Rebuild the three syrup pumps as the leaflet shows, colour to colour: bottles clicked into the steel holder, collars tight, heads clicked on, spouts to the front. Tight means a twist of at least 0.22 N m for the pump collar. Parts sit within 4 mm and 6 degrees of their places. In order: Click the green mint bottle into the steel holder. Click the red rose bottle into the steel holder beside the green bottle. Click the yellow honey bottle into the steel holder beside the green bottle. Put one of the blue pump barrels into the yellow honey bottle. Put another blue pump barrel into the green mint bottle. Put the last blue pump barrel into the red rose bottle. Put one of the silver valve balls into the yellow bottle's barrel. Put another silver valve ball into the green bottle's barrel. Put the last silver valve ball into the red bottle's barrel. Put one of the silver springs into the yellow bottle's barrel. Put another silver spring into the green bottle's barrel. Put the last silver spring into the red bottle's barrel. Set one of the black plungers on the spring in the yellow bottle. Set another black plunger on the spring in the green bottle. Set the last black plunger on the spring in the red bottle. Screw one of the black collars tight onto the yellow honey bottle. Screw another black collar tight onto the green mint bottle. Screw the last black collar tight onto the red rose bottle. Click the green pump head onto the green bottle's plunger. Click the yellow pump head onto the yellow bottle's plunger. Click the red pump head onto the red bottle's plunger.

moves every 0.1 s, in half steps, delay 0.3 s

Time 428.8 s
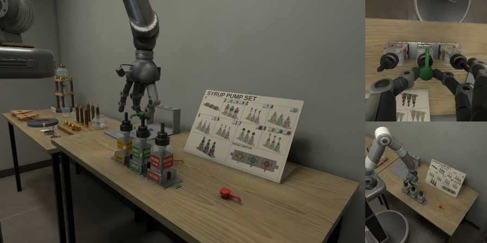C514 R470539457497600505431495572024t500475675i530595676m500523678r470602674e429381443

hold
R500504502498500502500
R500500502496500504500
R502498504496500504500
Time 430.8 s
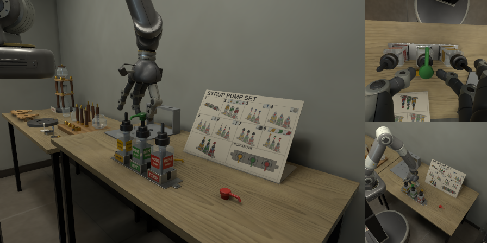C514 R470539458494600502431495572045t500465676i530610668m500533678r470610669e430382446

Ri500506496r500505496
Rr500505496
Rr500505496
R500498500t500499501m500501500r500505496
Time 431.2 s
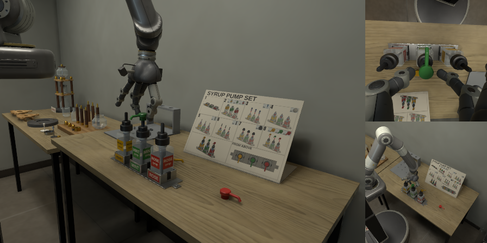C514 R470539458494600502431495572046t500464676i530623658m500534678r470615665e430382446

R500484500r500505496
R506472504t500499500r500505495
R527482516500498498500r500504496
R554504529r500504496
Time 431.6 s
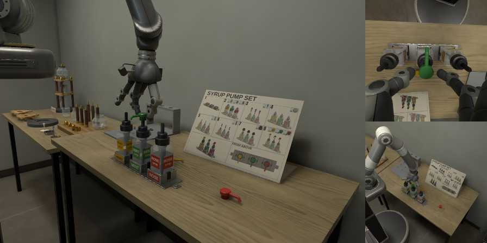C514 R470537458494600502431495572047t500464676i530624657m500534678r470620661e429381445

R568534536500498500500r500503497
R570556538502498498500e568554530
R562568534
R555574527502498496500r500503497
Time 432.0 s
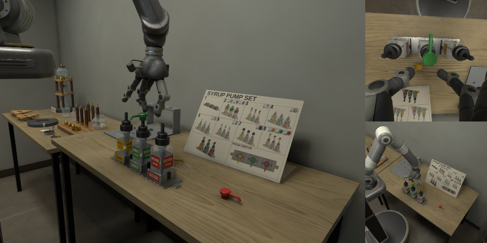C514 R480538463495600501430495571048t500463676i530624657m500534678r470620661e434385448

R539586518r500503497
R522596509r500503497
R510594505500498498500r500507494
R504588502
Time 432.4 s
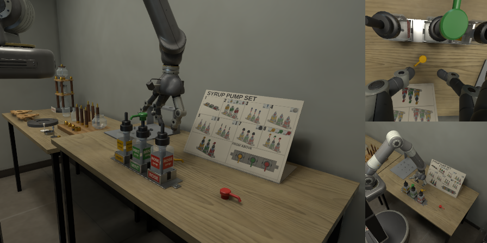C514 R492555470496600502429495570048t500463676i530624657m500534678r470618663e449400454

R500568500r500508493
R498542498502500496500r500503497
R498518498
R498506498
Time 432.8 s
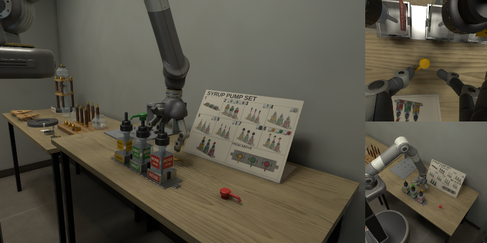C514 R493574471496600502429495570048t500463676i530624657m500534678r470624658e459414456

hold
hold
R500510500
R502522500500498500500
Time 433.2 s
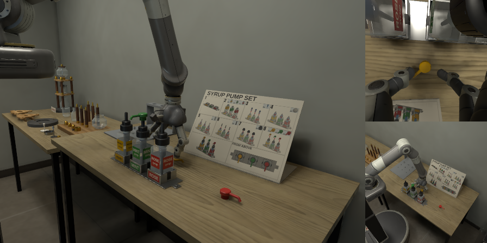C514 R493576470497600503428496570048t500463676i530624657m500534678r470624657e460416456

R502530500
R502530500
R500526500
R500520500
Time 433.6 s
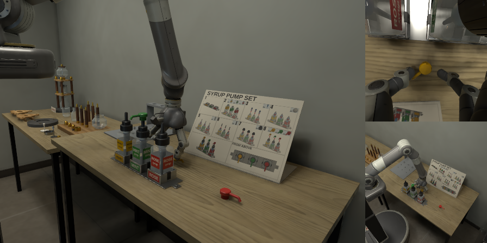C514 R494580470497600503428496569048t500463676i530624657m500534678r470625657e462419456

R500512500
hold
hold
Rt500504500m500495500
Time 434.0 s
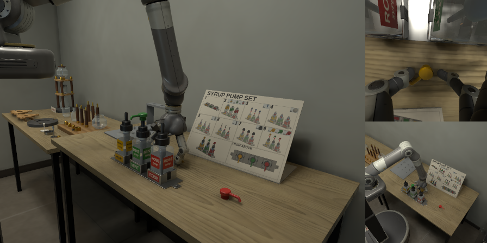C514 R494585470497600503428496569048t500463676i530624657m500534678r470625657e464423456

Rt500512500m500487500
hold
Rt500512500m500488500
Rt500501500m500498499
Rt500509496i500498502m500482493r500497503
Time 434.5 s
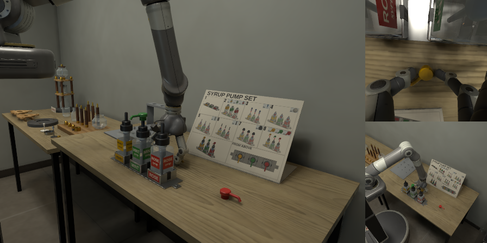C514 R494585470497600503428496569030t500471676i530624657m500525679r470625657e464423456

Rt500520492i500495505m500466484r500493506
Rt500530487i500493506m500456476
Rt500529487i500492507r500492506
Rt500530487i500492506m500457477r500492506
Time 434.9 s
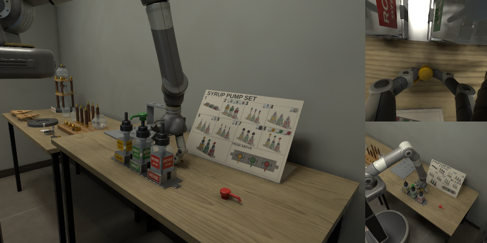C514 R494585470497600503428496569026t500473676i530623659m500522678r470622659e464423456

Rt500529487i500492506r500492506
Ri500494504m500456476r500492505
Ri500498501r500492505
R500496500t500527489m500459479r500492505
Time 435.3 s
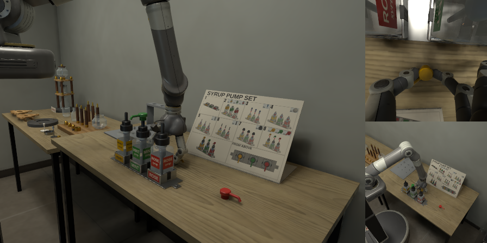C514 R494585470497600503428496569024t500474675i530610669m500522678r470612667e464423456

R504482502t500522492i500502499m500466485r500492505
R512464503t500518493m500471487r500493504e486474505
R530442504500504500500t500516494m500474489r500496502
R546424505500506500500t500514495m500476491r500498501
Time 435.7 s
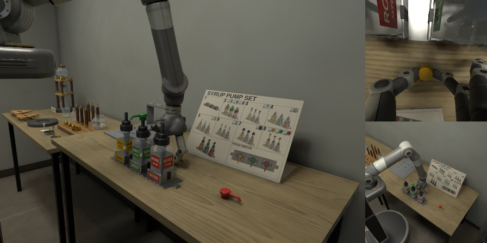C514 R494583471497600503428496569025t500474675i530604673m500522678r470603673e464422456

R554414505500506502500t500513496m500478492r500498501
R554410505498508502500t500513496m500480492
R552410507498510500500t500512497m500481493
R547410513500512500500
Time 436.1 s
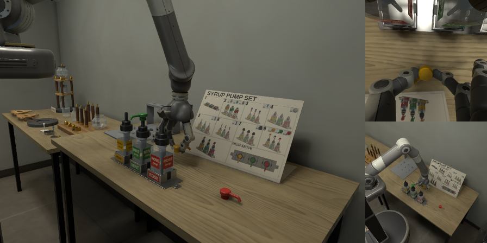C514 R503568472497600503430496572025t500474675i530607671m500522678r470599675e458412455

R531408524500522500500t500511497m500482494
R508412537498534500500
R473428553498544502500m500483494e445458545
R444448561498552502500
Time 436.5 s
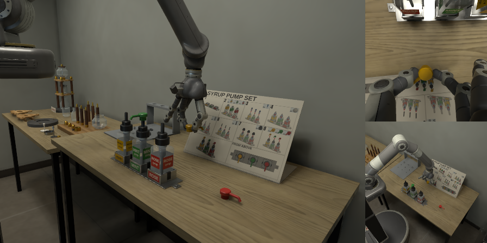C514 R513547475498600503439496579026t500473676i530607671m500522678r470598676e452403456

R426466562498556500500
R419476555498556500500
R418482541498556500500
R418482527498558502500
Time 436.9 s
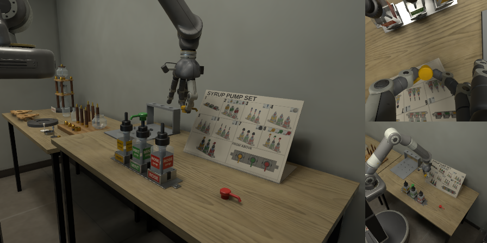C514 R502535487499600503473497596026t500473676i530607671m500522678r470598676e438394465

R423482510498560502500
R428484496498560500500
R431486484500560500500
R431486476500560500500
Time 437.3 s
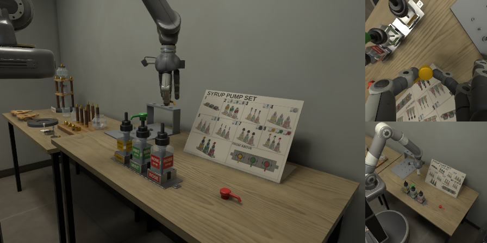C514 R484531493500600502518498598026t500473676i530607671m500522678r470598676e424386471

R434486468498558500500
R436488466498558500500
R438490466500560500500
R442492467500560500500e453482487
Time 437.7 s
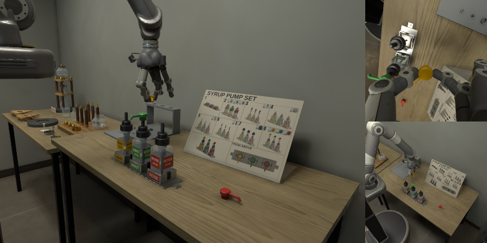C514 R469527488502600501560498580026t500473676i530607671m500522678r470598676e411379469

R450500469500558500500e460488494
R455508473500560500500e472492498
R465520476500560500500e487500509
R477528479500556500500e501506520
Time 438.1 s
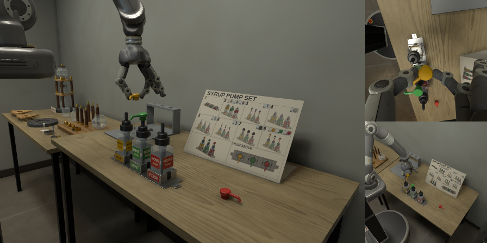C514 R457526481503600501590497544026t500473676i530607671m500522678r470598676e401375466

R489532485500540500500e513512525
R496528494500522498500
R500516496500510500500
R500504498
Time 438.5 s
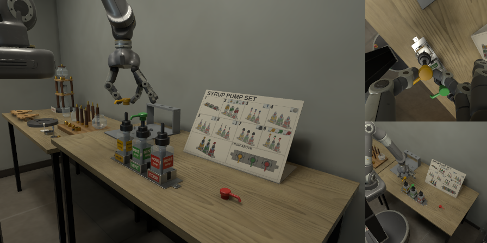C514 R451532476504600500600496505026t500473676i530607671m500522678r470598676e401376469

R500500500
hold
R500500500498498500500t500514495i500502498m500479492r500500499
R500504504484496499500t500523491i500503497m500466484r500502499e486512537
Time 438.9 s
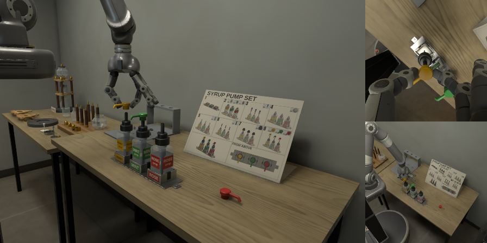C514 R451534476504600500600496501026t500473676i530607671m500522678r470598676e402377471

R498508508470494498500t500530486i500503498m500457476r500500499
R497510514466496498500i500504497m500456476r500499500e463540590
R499510514466498500500i500504497r500497501e463548588
R502508508468500500500i500503498
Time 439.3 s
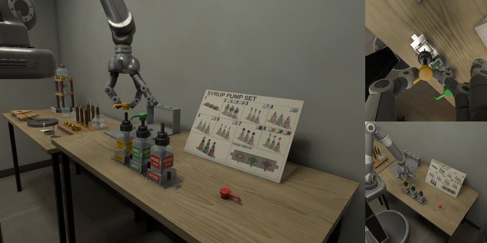C514 R451535476504599489600496504025t500474675i530605672m500522678r470598675e399380479

R502508506470500498500r500498501
R500506506478498499500
R500504504
R502502498496500500500
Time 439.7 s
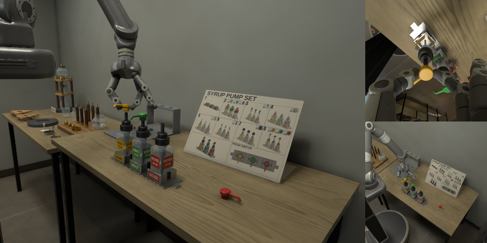C514 R451536478505594465600496505024t500475675i530605672m500522678r470596676e391391496

R500502494
R500502496502500500500
R500502496506500500500
R500500492514500501500
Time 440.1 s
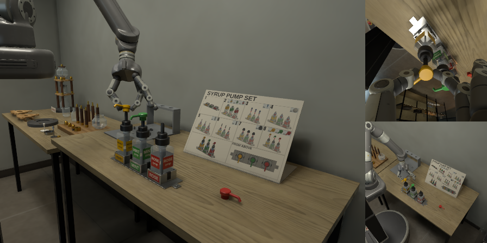C514 R451537478505592460600496505024t500475675i530606672m500522678r470595676e389394500

R501500490524500501500
R498500492532500500500
R498502492534500500500
R500502492532500500500
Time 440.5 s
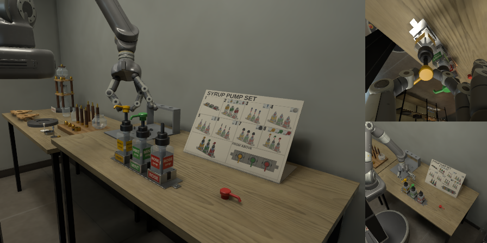C514 R451537477505595470600497505024t500475675i530606672m500522678r470595676e394389493

R500502494528500500500
R500502496518500499500
R500500498
hold
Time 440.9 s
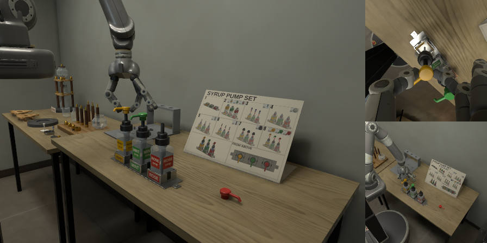C514 R451538476505600493600495504024t500475675i530606672m500523678r470595676e405380475

hold
hold
R500506498
R500510500
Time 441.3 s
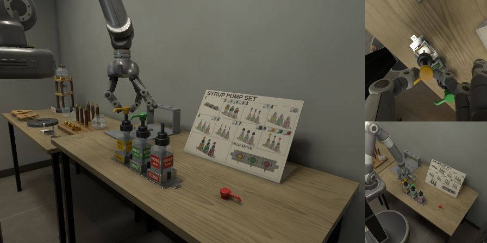C514 R451538476505600496600495504024t500475675i530606672m500523678r470595676e406379473

R500512502
R500516500
R500516500
R500516500
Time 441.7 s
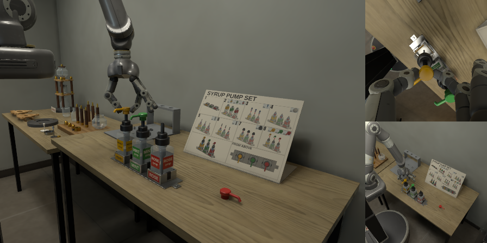C514 R451539476505600496600495504024t500475674i530606672m500523678r470595676e407380473

hold
R500510500500500502500
R502506500e501506514
R502502502498500504500e493506518
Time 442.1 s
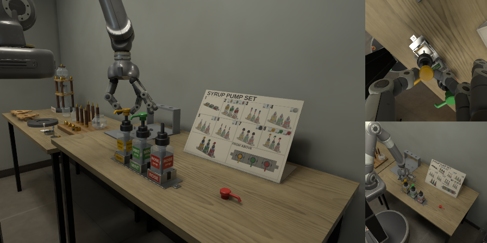C514 R451540476505600496600495504024t500475674i530606672m500523678r470595676e408380473

R502500504496500504500e495506516
R504498502496500504500e497504514
Re499502510
hold
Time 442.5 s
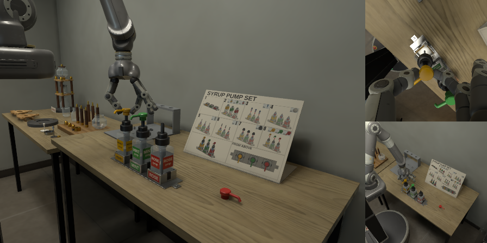C514 R451540476503600495600497504024t500475674i530606672m500523678r470595676e407381475

hold
Rt500521492i500501499m500465484
Rt500507498i500501500m500487496
Rt500499500i500501500m500501500
Rt500498500m500502500
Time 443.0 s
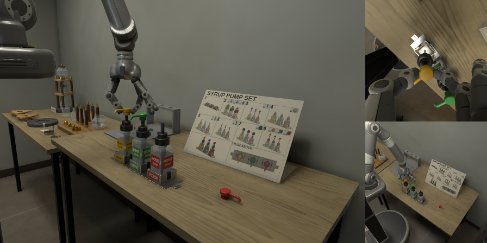C514 R452539476502600494600498504024t500475674i530606672m500523678r470595676e407381477

Rt500497500m500503500
Rt500496500m500503500
Rt500491500i500508494m500509499r500514493
Rt500492501i500507495m500507500r500520489
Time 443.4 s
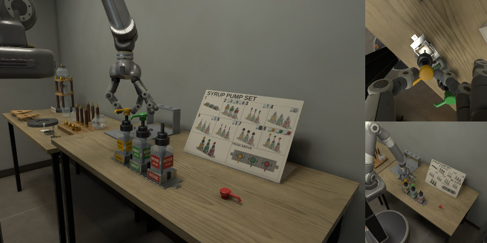C514 R452539476502600494600498504030t500472675i530606672m500526679r470595676e407381477

Rt500496501i500514490m500505500r500522486
Rt500498501i500512491r500515489
Rr500511492
Rr500507495
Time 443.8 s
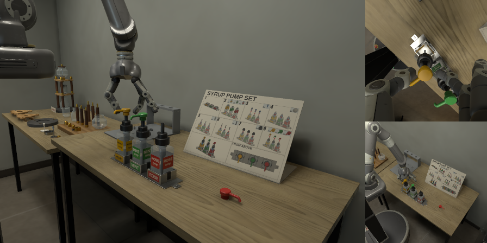C514 R452539476502600494600498504045t500465675i530610669m500533678r470613666e407381477

Ri500505496
Ri500505496
Ri500505496
R500496500t500499500i500505495m500501500r500501499
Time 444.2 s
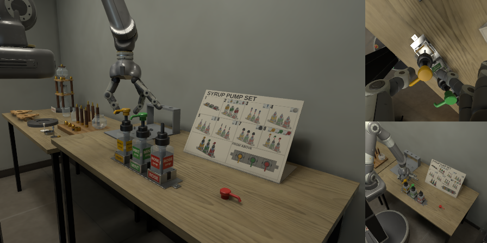C514 R452539476502600494600498504046t500464676i530617664m500533678r470624657e407381477

R500480500i500504496r500502498
R502464496i500504496
R523452481500494500500i500503497
R548448463500488500500
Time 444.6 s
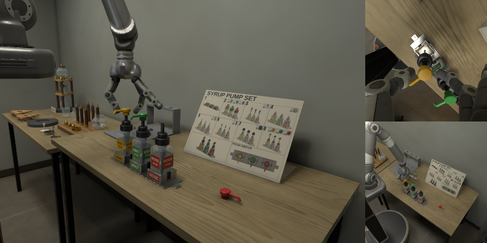C514 R452537476502600494600498504047t500464676i530620661m500534678r470623659e405380476

R569460448500484502500r500503497
R580476438500482502500i500503497
R584486437502480500500i500503497
R584490437502480500500i500503497
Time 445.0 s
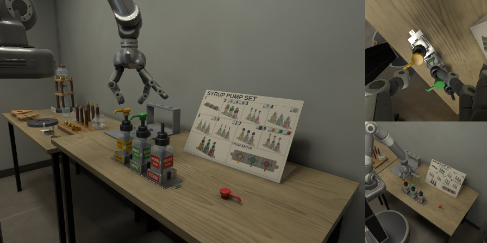C514 R461527469502600495599498512047t500463676i530619662m500534678r470623659e404376467

R584494435500482500500i500507494
R584502437500482500500
R584510437502482500500i500508493
R582520437502480498500i500503497
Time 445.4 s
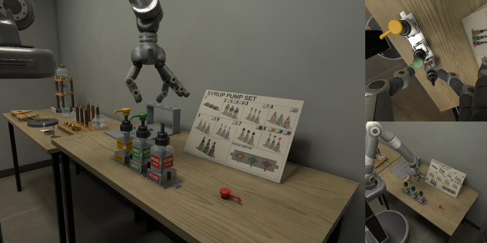C514 R479525455502600497596499527047t500463676i530618663m500534678r470622659e416379462

R580532438502480498500
R575542442502480498500
R573550444502482498500
R569558446502482498500
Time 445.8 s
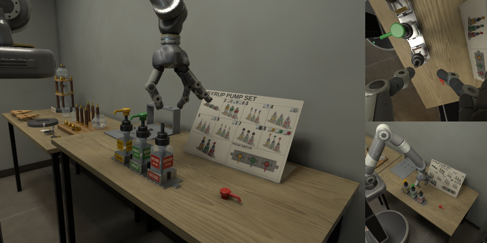C514 R498529441502600498591499542047t500463676i530624657m500534678r470622659e433386457

R567562448502482498500
R565564450502482496500e564564462
R565564452502482496500
R565564452502482496500
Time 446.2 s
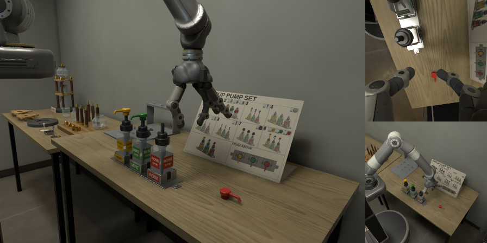C514 R514542429501600500584499554047t500463676i530625657m500534678r470622659e450399448

R563568453502482496500
R559574455502482496500
R548580465502484496500
R535582476500488496500
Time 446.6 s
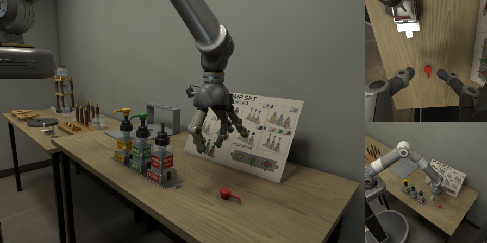C514 R528557418502600502575497566047t500463676i530625657m500534678r470622659e463415439

R519566487500494498500
R508544498500498498500
R502522500
hold
